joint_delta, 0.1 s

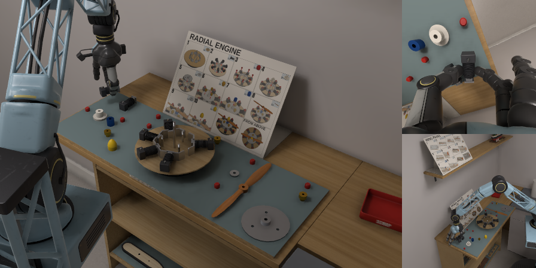R joints -14 44 2 88 -2 48 -24, 786 196 978, 0 0 -100, 76 65 0, 21, tips 0 -24 175, 30 98 175, 0 21 178, -30 98 175. Torso joints 560. Base. Camera -526 -553 1844, 77 24 -59, 31 -95 1

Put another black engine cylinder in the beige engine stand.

R500492495506505502515485t500512496i500499500m500481493r500497501 B500500500
